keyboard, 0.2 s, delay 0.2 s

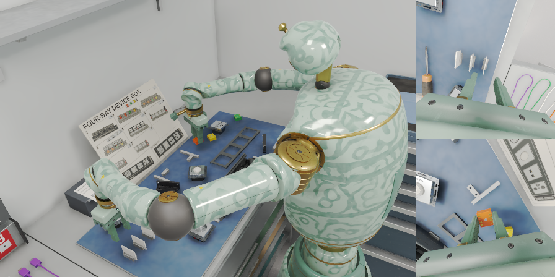R -106 824 1214, 0 100 1, -56 -1 83, 29. L -310 776 695, 0 100 1, -52 1 -86, 38. Base. Camera 904, -4 56 83, 100 8 0

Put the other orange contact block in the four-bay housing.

R> d18 r4 s40 q17 x29
